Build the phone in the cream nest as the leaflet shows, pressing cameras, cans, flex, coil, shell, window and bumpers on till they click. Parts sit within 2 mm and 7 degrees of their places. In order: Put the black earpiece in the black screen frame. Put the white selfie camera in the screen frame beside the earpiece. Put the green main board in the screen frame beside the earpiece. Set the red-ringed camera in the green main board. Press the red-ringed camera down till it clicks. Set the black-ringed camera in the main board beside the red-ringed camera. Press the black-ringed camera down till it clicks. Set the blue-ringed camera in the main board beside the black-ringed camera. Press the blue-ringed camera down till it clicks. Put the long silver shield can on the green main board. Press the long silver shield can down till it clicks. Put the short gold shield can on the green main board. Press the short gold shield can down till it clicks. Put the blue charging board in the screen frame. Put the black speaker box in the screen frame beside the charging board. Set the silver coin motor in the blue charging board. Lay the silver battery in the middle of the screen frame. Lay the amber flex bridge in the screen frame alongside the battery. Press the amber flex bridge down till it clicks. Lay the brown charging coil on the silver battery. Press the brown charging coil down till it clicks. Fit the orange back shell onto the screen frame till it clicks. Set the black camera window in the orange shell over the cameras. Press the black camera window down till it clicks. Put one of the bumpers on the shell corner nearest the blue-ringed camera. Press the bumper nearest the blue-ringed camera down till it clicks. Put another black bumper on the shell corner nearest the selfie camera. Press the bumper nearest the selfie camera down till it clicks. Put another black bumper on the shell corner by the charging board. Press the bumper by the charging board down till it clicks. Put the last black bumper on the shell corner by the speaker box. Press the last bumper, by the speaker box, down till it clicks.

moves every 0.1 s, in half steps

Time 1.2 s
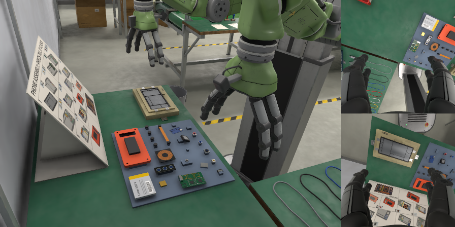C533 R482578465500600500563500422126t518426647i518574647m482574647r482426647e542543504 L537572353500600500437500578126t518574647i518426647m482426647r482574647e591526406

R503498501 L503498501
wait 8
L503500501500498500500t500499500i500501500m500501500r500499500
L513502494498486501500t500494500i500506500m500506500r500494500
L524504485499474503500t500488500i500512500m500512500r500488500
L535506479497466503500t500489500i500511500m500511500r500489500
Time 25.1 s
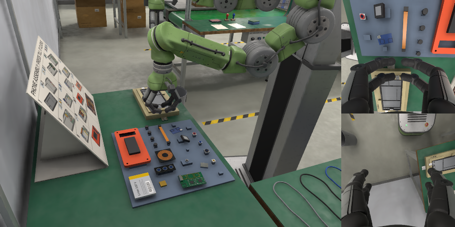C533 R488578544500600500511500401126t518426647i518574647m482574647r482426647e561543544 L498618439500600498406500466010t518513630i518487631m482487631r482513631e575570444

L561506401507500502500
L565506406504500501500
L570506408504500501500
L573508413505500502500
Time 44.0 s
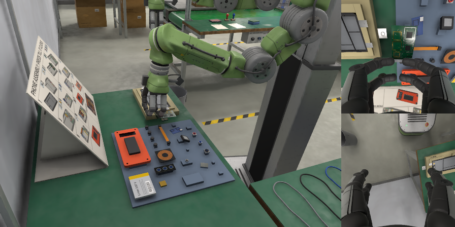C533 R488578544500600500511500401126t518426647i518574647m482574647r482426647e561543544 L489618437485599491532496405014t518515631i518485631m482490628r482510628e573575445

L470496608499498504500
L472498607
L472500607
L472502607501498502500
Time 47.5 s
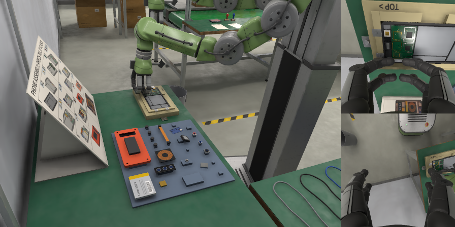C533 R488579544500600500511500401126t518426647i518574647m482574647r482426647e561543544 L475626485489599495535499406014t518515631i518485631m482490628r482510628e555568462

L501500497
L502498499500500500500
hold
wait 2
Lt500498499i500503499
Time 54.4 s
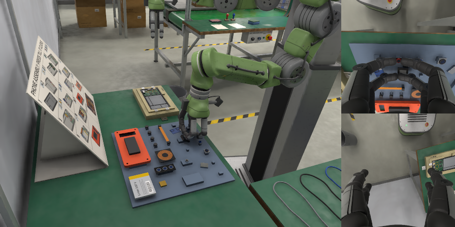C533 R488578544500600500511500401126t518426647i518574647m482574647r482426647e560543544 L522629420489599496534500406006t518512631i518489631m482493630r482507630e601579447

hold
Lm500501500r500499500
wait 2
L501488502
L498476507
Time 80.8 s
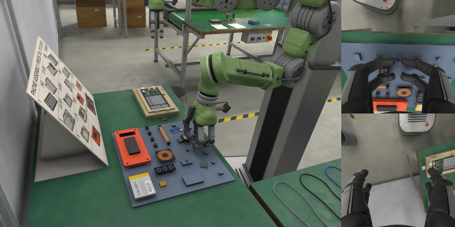C533 R488578544500600500511500401126t518426647i518574647m482574647r482426647e561543544 L526628409488599496534500406011t518513631i518487631m482487630r482513631e601579448

hold
hold
hold
Lt500495500i500505500m500505500r500495500
hold
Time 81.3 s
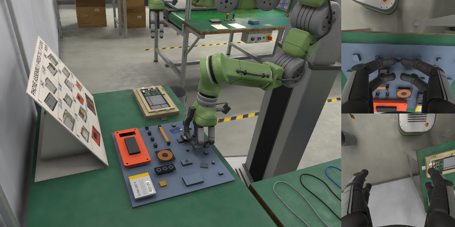C533 R488578544500600500511500401126t518426647i518574647m482574647r482426647e561543544 L526629409488599496534500406006t518511631i518489631m482489631r482511631e601579448

Lt500496500i500505500m500505500r500495500
Lt500501500i500501500m500505500r500495500
Lt500500499i500502499m500502500r500498500
Lt500499499i500503498m500501499r500499499
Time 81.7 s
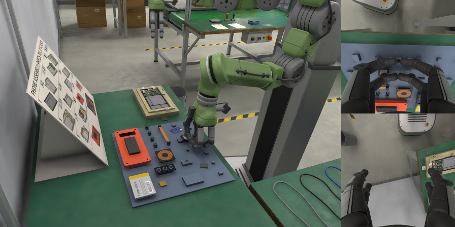C533 R488578544500600500511500401126t518426647i518574647m482574647r482426647e560543544 L526629409488599496534500406005t518511631i518490631m482493631r482507631e601579448

L500500500t500498499
Li500504498m500501499r500498498
hold
hold
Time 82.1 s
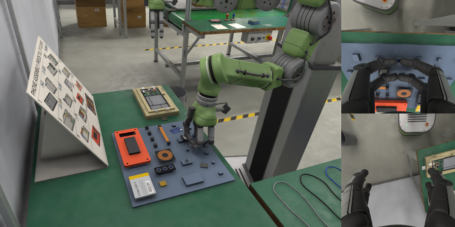C533 R488578544500600500511500401126t518426647i518574647m482574647r482426647e560543544 L526629409488599496534500406004t518511631i518490631m482493630r482507630e601579448

L501488502
L496476508
L485470524
L470470542
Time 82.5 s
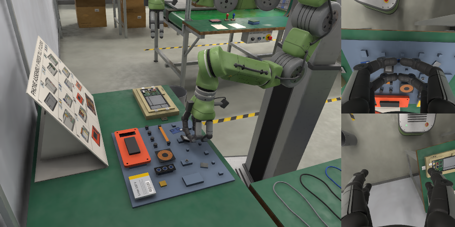C533 R488578544500600500511500401126t518426647i518574647m482574647r482426647e560543544 L524625412488599496535500406004t518511631i518490631m482493630r482507630e600579447

L456472562
L444476577
L439480585
L440484589
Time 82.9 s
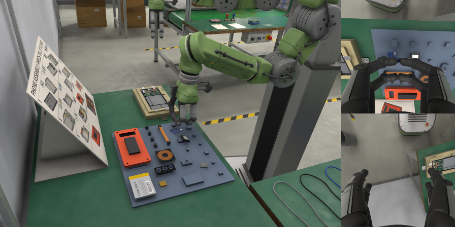C533 R488578544500600500511500401126t518426647i518574647m482574647r482426647e561543544 L512620428489599495535499406004t518511631i518490631m482493630r482507630e594578445

L440488591
L441490592
L444492594
L444494594
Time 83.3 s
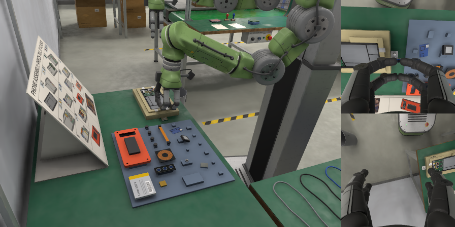C533 R488578544500600500511500401126t518426647i518574647m482574647r482426647e561543544 L500618447489599495535499406004t518511631i518490631m482493630r482507630e582577447

L444496596
L446498595
L447500597
L449504596
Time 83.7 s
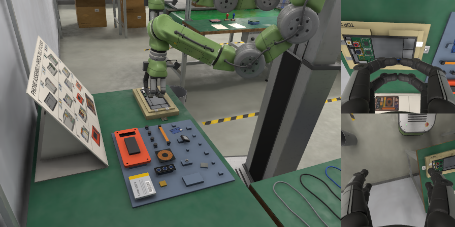C533 R488578544500600500511500401126t518426647i518574647m482574647r482426647e561543544 L488618467489599495535499406004t518511631i518490631m482493630r482507630e570574452

L453508590
L458510580
L465514565
L475518551
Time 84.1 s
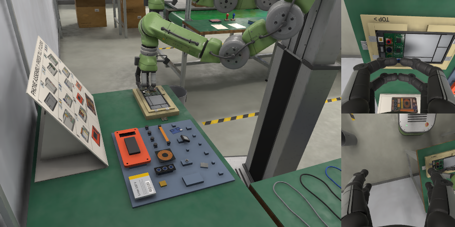C533 R488578544500600500511500401126t518426647i518574647m482574647r482426647e561543544 L480621482489599495535499406004t518511631i518490631m482493630r482507630e559570460

L483520531
L491518516
L498510505
hold
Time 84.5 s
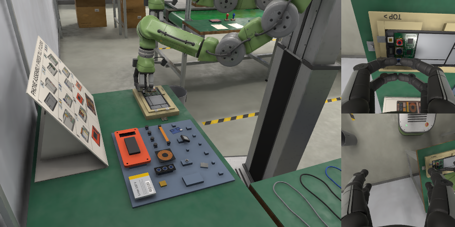C533 R488578544500600500511500401126t518426647i518574647m482574647r482426647e561543544 L477624487489599495534500406004t518511631i518490631m482493630r482507630e556569462

hold
hold
Lt500497498i500503499
L501500497
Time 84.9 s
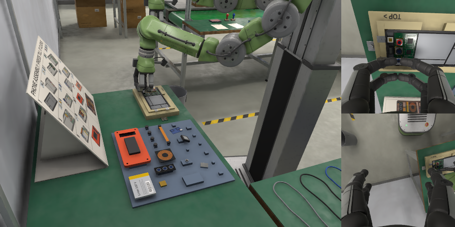C533 R488578544500600500511500401126t518426647i518574647m482574647r482426647e561543544 L477624487488599496534500406004t518510631i518490631m482493630r482507630e557569462

hold
L501498497
hold
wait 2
L504502499502500499500
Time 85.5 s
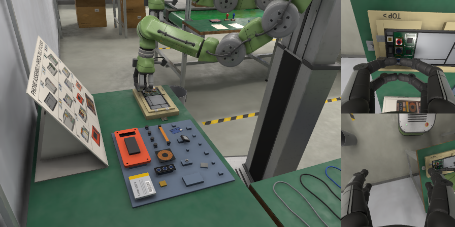C533 R488578544500600500511500401126t518426647i518574647m482574647r482426647e561543544 L477624486488599496534500406004t518510631i518490632m482493630r482507630e557569462

L504506499504498501500
L504506499
hold
L501500497
hold
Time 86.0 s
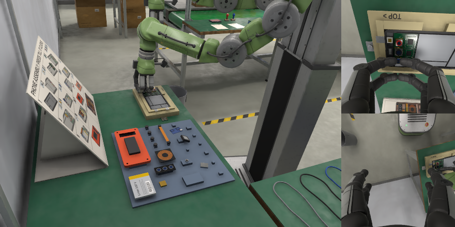C533 R488578544500600500511500401126t518426647i518574647m482574647r482426647e561543544 L477626486488599498535502406004t518510631i518490632m482493630r482507630e557570461

L502500499
hold
hold
hold
Lt500499500i500502499r500499500
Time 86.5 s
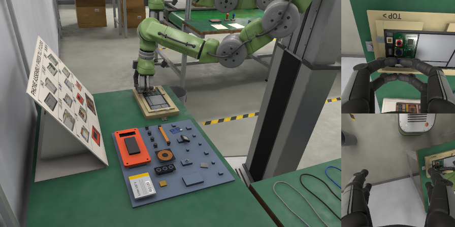C533 R488578544500600500511500401126t518426647i518574647m482574647r482426647e561543544 L477626486488599498535502406004t518510631i518490632m482493630r482507630e557570461

Lt500501500i500501500m500501500r500499500
Li500499500m500499500r500501500
Lt500502500i500498500m500498500r500502500
Lt500503500i500496500m500495500r500505500
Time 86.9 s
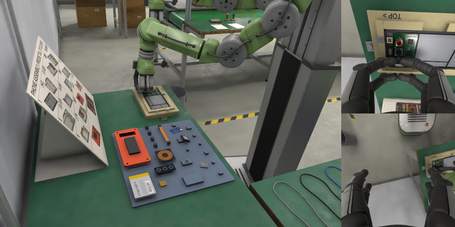C533 R488578544500600500511500401126t518426647i518574647m482574647r482426647e561543544 L477626486488599497535502406007t518512631i518489632m482492630r482508630e557570461

Lt500501500i500498499
hold
hold
hold
L502494499499500498500
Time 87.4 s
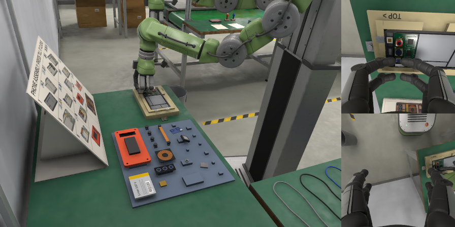C533 R488578544500600500511500401126t518426647i518574647m482574647r482426647e561543544 L477626486488599497535502406009t518512631i518487631m482488630r482512630e557570461

L501492497501502491500
L499494498504502482500
L499496498504502482500
hold
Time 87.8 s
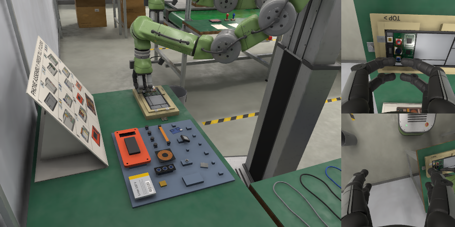C533 R488579544500600500511500401126t518426647i518574647m482574647r482426647e561543544 L477625486499600500534500406009t518512631i518487631m482488630r482512630e552566462

hold
hold
hold
hold
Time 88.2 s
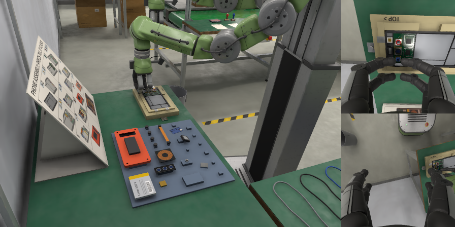C533 R488578544500600500511500401126t518426647i518574647m482574647r482426647e561543544 L478625486499600500534500406009t518512631i518487631m482488630r482512630e551566462

L500500500t500494500i500505500m500505500r500495500
L500502500
L502504499t500495500i500505500m500505500r500495500
L504504499t500496500i500505500m500505500r500495500
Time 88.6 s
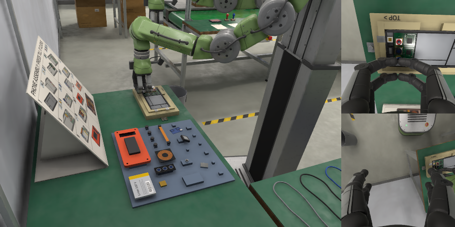C533 R488579544500600500511500401126t518426647i518574647m482574647r482426647e561543544 L477626486499600500534500406000t518506631i518492631m482493631r482507631e551566462

L506508498t500499499i500503498m500503499r500497499
L506512498t500496497i500507495m500507496r500493496
L508518497t500494495i500511493m500510493r500490493
L509522497t500494497m500510494r500490494
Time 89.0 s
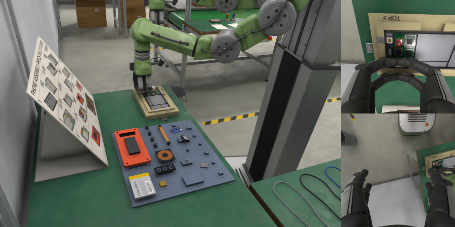C533 R489578544500600500511500401126t518426647i518574647m482574647r482426647e561543544 L477627486498600500534500406000t518505628i518494629m482494630r482506630e551566462

L509524495r500490494
L509524495
hold
hold
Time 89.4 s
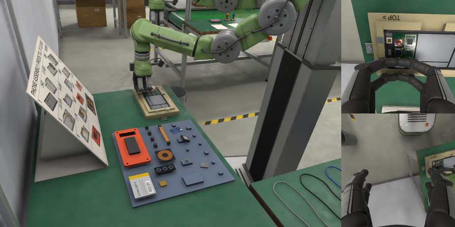C533 R489578544500600500511500401126t518426647i518574647m482574647r482426647e561543544 L477627486499600500534501406000t518505628i518493628m482494630r482506630e551566462

L506508498
L502494499498500501500
L502482499494500513500
L502472499488500527500
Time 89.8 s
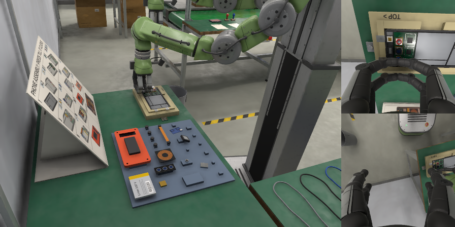C533 R488579544500600500511500401126t518426647i518574647m482574647r482426647e561543544 L477626486496600499534500406000t518505630i518494630m482494630r482506630e553567462

L504468499487500536500
L502470499488500534500i500510494
L499482498493500522500
hold
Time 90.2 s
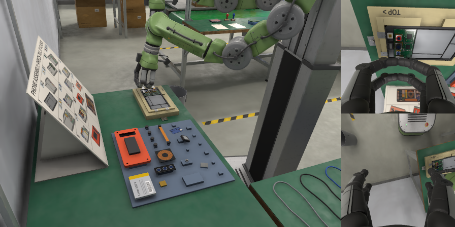C533 R489578544500600500511500401126t518426647i518574647m482574647r482426647e561543544 L477620486475596491534500406000t518505630i518494630m482494630r482506630e562572462

hold
hold
L504490488500506500500t500496498i500508496m500507496r500493496
L509482476502516499500t500501499i500502498m500502498r500498498
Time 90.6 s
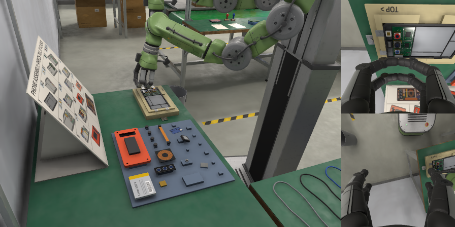C533 R488579544500600500511500401126t518426647i518574647m482574647r482426647e561543544 L476620485475596491533500406000t518505630i518494630m482494630r482506630e562572461

L513482457501526497500t500509501i500493500m500493500r500508500
L513488447501534497500t500514502i500486500m500486500r500514500
L513494440499538498500t500512501i500487501m500487501r500513501
L514496438499538496500m500492501
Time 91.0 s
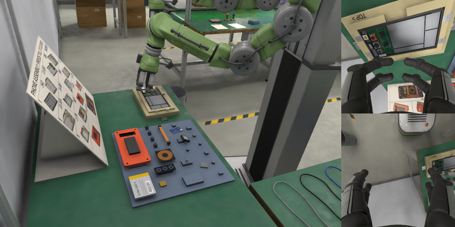C533 R488578544500600500511500401126t518426647i518574647m482574647r482426647e561543544 L479617476475597498511500401019t518518631i518483630m482483630r482517630e567574456

L516498435499538496500t500502499
L516498435501538496500r500501500
L517500435499540498500t500499500i500501500
L519500434499540498500i500501500r500499500
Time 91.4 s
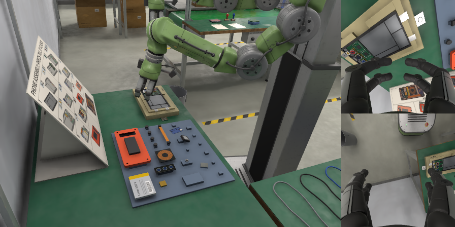C533 R488578544500600500511500401126t518426647i518574647m482574647r482426647e561543544 L482617461477597505479500402023t518520630i518481630m482480631r482520631e570575450

L523502433499538496500
L524500430499538496500
L526502429497538497500
L528504429497538499500
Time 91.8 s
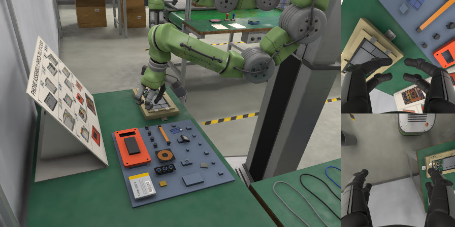C533 R488578544500600500511500401126t518426647i518574647m482574647r482426647e561543544 L487617447481598510453500412022t518519631i518481630m482480631r482519630e573575445

L532504427497538499500
L536504428497538497500
L538504427497540497500
L541506429497540497500
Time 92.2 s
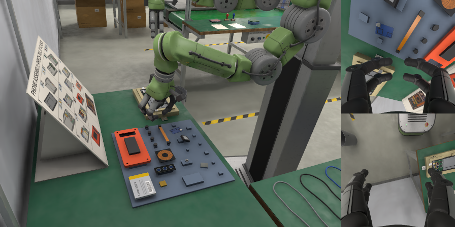C533 R488578544500600500511500401126t518426647i518574647m482574647r482426647e561543544 L495619432486598514430500428022t518519631i518481630m482480631r482519630e576575441

L543506430497538497500
L548508430497538497500
L550506430497540497500
L553506433497540499500
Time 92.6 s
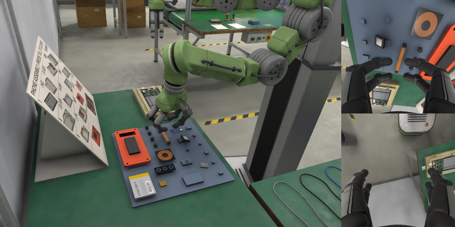C533 R488578544500600500511500401126t518426647i518574647m482574647r482426647e561543544 L505620417492598515413500450022t518519631i518481630m482480631r482519630e579574438

L555508434496538499500
L557510438496538499500
L557510440495540498500
L558510442495540498500
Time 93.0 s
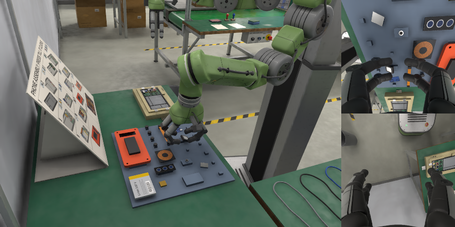C533 R488578544500600500511500401126t518426647i518574647m482574647r482426647e561543544 L517622404496599515403500476022t518519631i518481630m482480631r482519630e583572437

L559512445496538499500
L558514448496538499500
L554516454497536499500
L546516461497532499500
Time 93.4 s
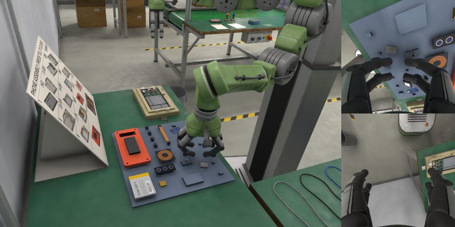C533 R488578544500600500511500401126t518426647i518574647m482574647r482426647e561543544 L528625394500599514400500502022t518519631i518481630m482480631r482519630e586571436

L533516474497522499500
L522516484497514499500
L511510494
Le503484503
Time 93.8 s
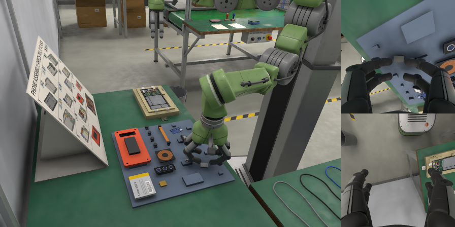C533 R488578544500600500511500401126t518426647i518574647m482574647r482426647e561543544 L532628391502599513401500511022t518519631i518481630m482480631r482519630e587571436

L500498500498500501500
L501498502
hold
L503500501
hold
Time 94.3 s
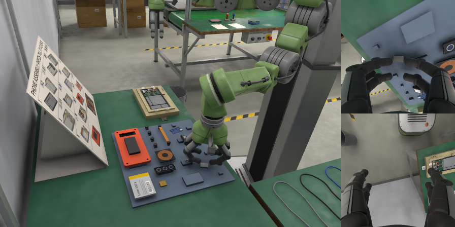C533 R488578544500600500511500401126t518426647i518574647m482574647r482426647e561543544 L532628391501599512401500511022t518519631i518481630m482480631r482519630e587571436

L503500501
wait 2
L501504504
L501510504
L501510502
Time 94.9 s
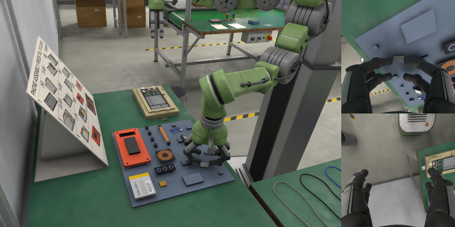C533 R488578544500600500511500401126t518426647i518574647m482574647r482426647e561543544 L532630391501599512401500511022t518519631i518481630m482480631r482519630e587571436

L500508500
L502506499
hold
hold
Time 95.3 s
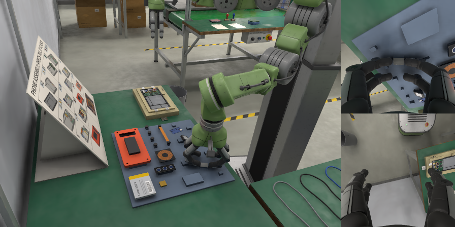C533 R488578544500600500511500401126t518426647i518574647m482574647r482426647e561543544 L532631391502599512401500511022t518519631i518481630m482480631r482519630e587571436

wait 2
Lt500498500i500502500m500503500r500497500
Lt500495500i500505500m500505500r500495500
Lm500505500
Lt500501500i500501500m500501500r500499500
